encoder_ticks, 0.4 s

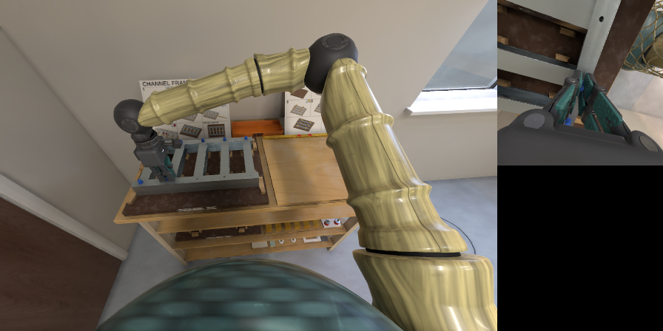R joints 112 -1 80 103 110 76 4, 514 291 104, 0 0 -100, -100 -9 0, 6. Torso joints 552. Base. Head 0 46. Camera 131 0 552, 70 0 -72, 0 -100 0
3326,2039,2958,3216,3300,2908,2089,6,552,0,0,2048,2048,2569

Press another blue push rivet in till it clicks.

3319,2036,2949,3217,3292,2900,2091,0,552,0,0,2048,2048,2569
